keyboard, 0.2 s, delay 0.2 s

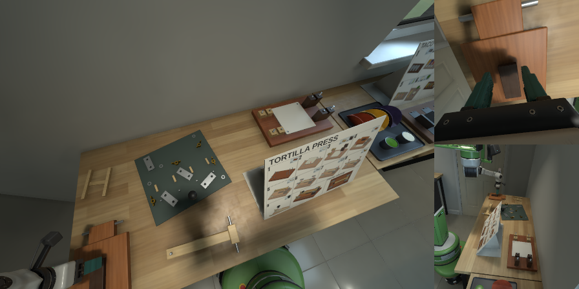R -384 543 -129, 0 100 0, 95 0 31, 52. Base. Head -17 63. Camera 618, 0 89 45, 100 0 0

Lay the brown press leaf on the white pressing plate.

> d1 f15
